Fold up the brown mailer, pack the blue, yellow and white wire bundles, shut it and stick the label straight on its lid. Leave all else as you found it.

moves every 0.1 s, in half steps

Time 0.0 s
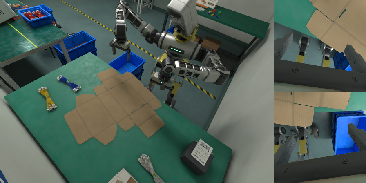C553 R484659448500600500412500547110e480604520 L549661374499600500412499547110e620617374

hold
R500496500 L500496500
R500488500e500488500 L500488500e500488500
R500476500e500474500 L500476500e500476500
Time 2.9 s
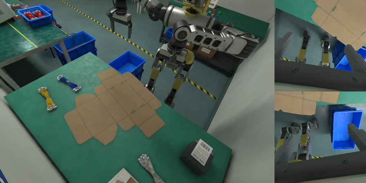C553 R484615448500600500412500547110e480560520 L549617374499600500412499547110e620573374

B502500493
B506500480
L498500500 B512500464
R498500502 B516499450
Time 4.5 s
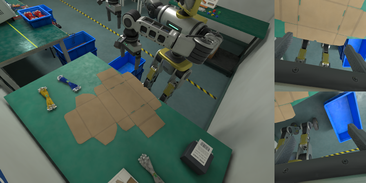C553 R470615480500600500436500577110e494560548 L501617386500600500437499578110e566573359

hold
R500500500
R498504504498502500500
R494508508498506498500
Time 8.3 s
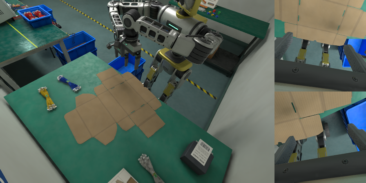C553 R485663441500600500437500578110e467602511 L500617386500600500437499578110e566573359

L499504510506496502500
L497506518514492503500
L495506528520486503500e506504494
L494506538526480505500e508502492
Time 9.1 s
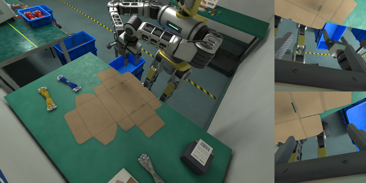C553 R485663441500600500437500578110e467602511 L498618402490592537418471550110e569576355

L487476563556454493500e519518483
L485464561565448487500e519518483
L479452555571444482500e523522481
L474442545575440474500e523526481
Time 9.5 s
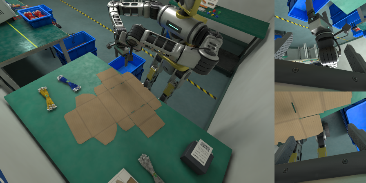C553 R485663441500600500437500578110e467603511 L494610415476567570405468499110e574581351

L468434528582438466500e525526481
L464428508588436459500e529522481
L459430486593436451500e531526482
L454438462597436445500e533530482
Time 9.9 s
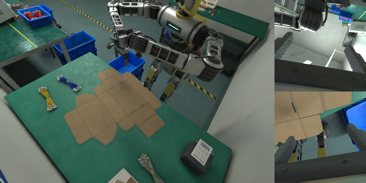C553 R485663441500600500437500578110e467603511 L486595418452525584417518447110e580586347

L451452437601436439500e533526484
L452470413606436435500e539522484
L457496396610438432500
L466526384612438432500
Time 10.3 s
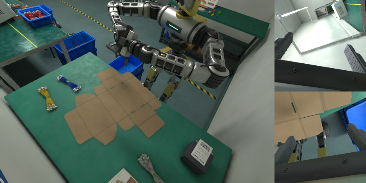C553 R485663441500600500437500578110e467603511 L476588399420498559471589464110e588591344

L478554379612438432500
L496580380608438432500
L514602389604438433500
L533616402595436437500
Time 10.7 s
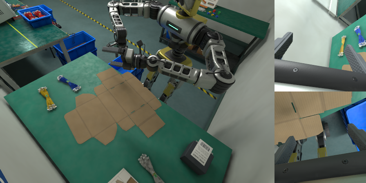C553 R485663441500600500437500578110e467603511 L475605373403514518520587544110e597596341

L552620417585436440500e532512496
L570620432575438442500
L583616446567438443500
L594610463559440445500
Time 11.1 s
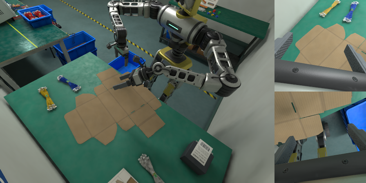C553 R485663441500600500437500578110e467602511 L490632358416554492514535593110e604599341

L601600479551442449500
L607588492545446450500
L610574500539450450500
L608560508533454452500
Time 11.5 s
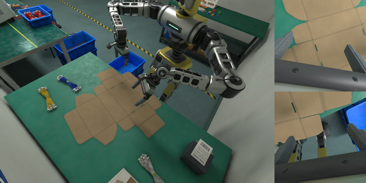C553 R485663441500600500437500578110e467602511 L513652355448585488479501598110e611600340

L603548513528460455500
L595538515522464459500
L585528516516468463500
L575520516514474469500
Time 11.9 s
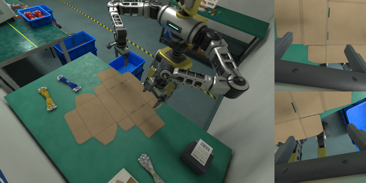C553 R485663441500600500437500578110e467602511 L535661359480598494450495587110e615601341

L563512513511480473500
L552508511507484476500
L538504508505488482500
L526502507505492488500
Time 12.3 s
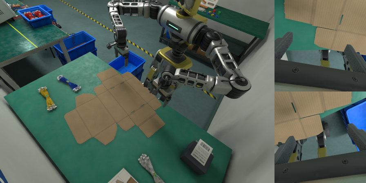C553 R485663441500600500437500578110e467602511 L547663361498600499439499579110e617601341

L512500503
L502500500
hold
hold
R498546506500500500460 L508544494500498500460
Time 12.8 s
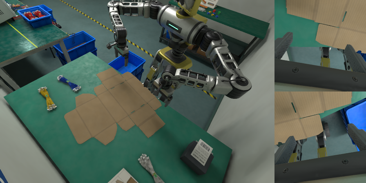C553 R485663441500600500437500578110e467602511 L549663362500600500438500578110e617601341

R495590514500500500460 L519588489500498500460
R493602516500500500460 L521604489500500500460
R493596514500498500460 L518598491498500500460
R495586512500498500460 L514586493498498500460
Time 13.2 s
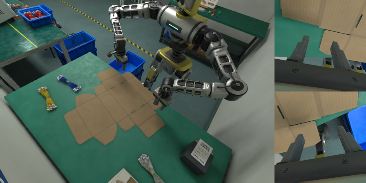C553 R484683444500600500437500578069e469611512 L553684359501600500437500578032e619608342

R498574506500500500460e504524494 L508572496500498502468
R500560502500500500461 L504560500
R502546498 L500548502
R502526498 L498528502
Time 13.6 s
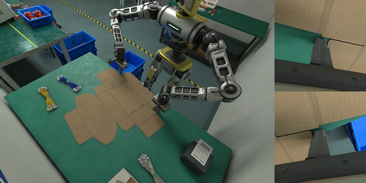C553 R484697445500600500437500577000e470616510 L554697359500600500436500577000e618614343

R500510500
R500508500500500500500
hold
hold
R506506492 L494506506
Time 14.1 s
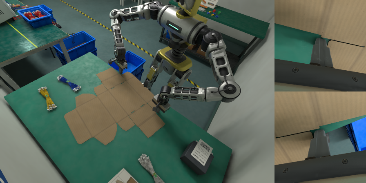C553 R484698445500600500437500577000e470617510 L554697359500600500436500577000e618614343

R511504485 L489504511
R515504479 L485502515
R513504481 L485502515
R513502485 L487502511
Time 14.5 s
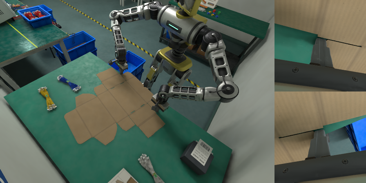C553 R485698443499600502437498578000e470617508 L552697360501600499436502577000e616615343

L487500513
R513498485 L487498511
R513492485 L489492511
R513482485 L489482511504502504500e496488498
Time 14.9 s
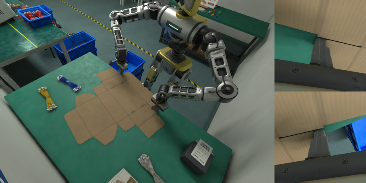C553 R485697443498600502437497578000e470617507 L552697360502600498436503577000e616615343

R513470485 L487472515
R515462483 L485462519
R515460483 L485460519
R504484494 L496484506
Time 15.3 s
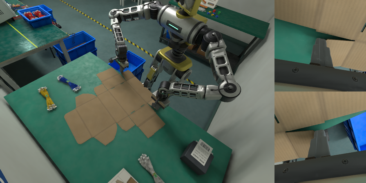C553 R486690442499600502437498578000e469615507 L551690361501600498436502577000e616611342

R491516510 L507516490
R489536513 L511536489
R494538508 L506538492
R502526498 L498524504
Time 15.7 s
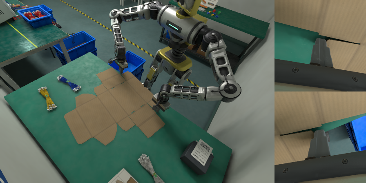C553 R484696444500600500437500577000e470617510 L553696360500600500437500577000e617613343

R509508488 L491508512
R509494488 L489494509
R511482489 L489482511
R513468487 L487470513
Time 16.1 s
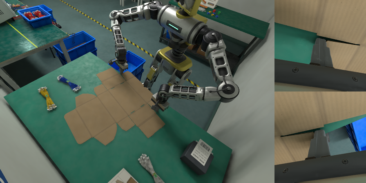C553 R485696443499600501437498578000e470617508 L552695361501600499436501577000e616614343

R515460483e493482490 L485462517
R519460477 L481458523e486486495
R524462471 L476460529
R530468466 L470468534
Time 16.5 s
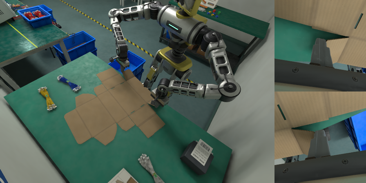C553 R488687439499600501437498578000e468614505 L549687364501600499437501577000e614611342

R534476460 L468476540
R539488452 L459488548
R539496450496500498500 L457496548504500502500
R541504452487500489500 L459504548513500511500
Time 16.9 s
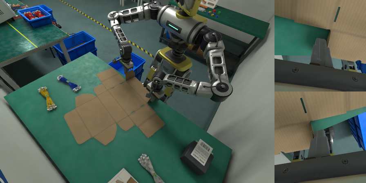C553 R496683430500600500437500577000e469615496 L541683373500600500437499578000e605612343

R540516454477500481500 L461516548523498519500
R534532460473500479500 L468532542527500523500
R526542467473500479500 L472544535527500523500
R517544477477500481500e509526522 L483546521521500517500e516522507
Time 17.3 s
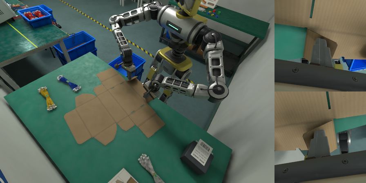C553 R503689421515597481438524575000e471622498 L534689383484597519439475575000e607618344

R511540485483500487500 L489540511515500513500e512514505
R506530492492500494500 L494528506
R502518498 L498516504502500502500
L498510502
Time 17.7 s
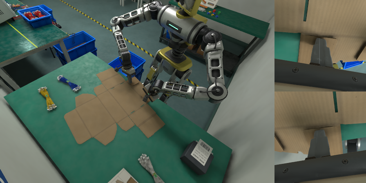C553 R505695419521594474440534573000e472624499 L533695384478594526440466573000e608620345

R502508498500500500500 L498508502502500500500
hold
hold
hold
R500504500502500500500 L500502500498500498500
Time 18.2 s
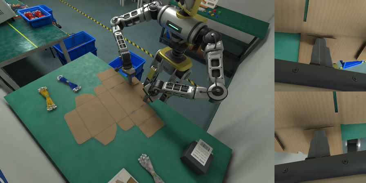C553 R505695419521594474440534573000e472625499 L533695384478594526440466573000e608621345

R496478504510500507500 L504478496490500491500
R489450513517500513500 L511450487483500485500
R474436531523500519500 L524436469477500483500
R459444550527500521500 L541442450473500479500
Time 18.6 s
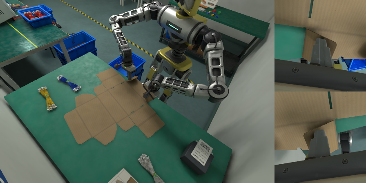C553 R502686422513598485438520576000e470619497 L535686381487598515438480576000e606616343

R449470563525500521500 L551468435475500479500
R441494563521500517500 L548496428479500483500
R425508524513500511500e493478510 L508510422489500489500
R411514479 L462514418496500496500
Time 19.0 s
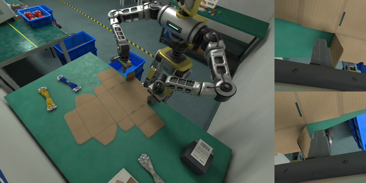C553 R488683433500600500437500577000e468613500 L543683365500600500436500577000e609611342

R404516457 L440516415e458498502
R404514455 L438514415e452496503
R406512455 L438512417
R406514457 L438514417
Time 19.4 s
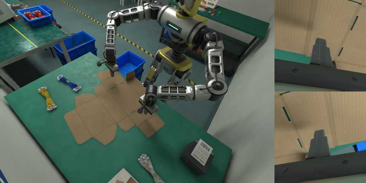C553 R467686423500600500437500577000e469613493 L530686347500600500436500577000e599611343

R406516457 L440516417
R412518459 L444518423
R430524466 L453524437
R449530473 L464530454
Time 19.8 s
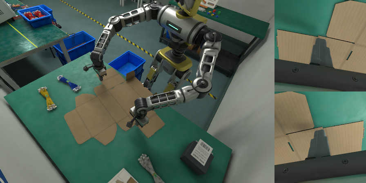C553 R448691415501600500437500577000e472616480 L517690330500600501436500577000e584615348

R473538483 L479538475
R491540489 L490540491
R498526496 L496526500
hold
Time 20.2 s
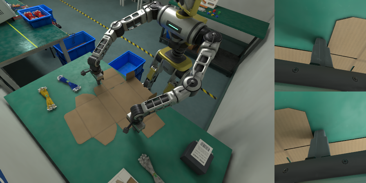C553 R445698412500600500437500577000e476619473 L514697327500600500436500577000e577619353

hold
hold
R506502492 L496502506
R511502487 L489500511
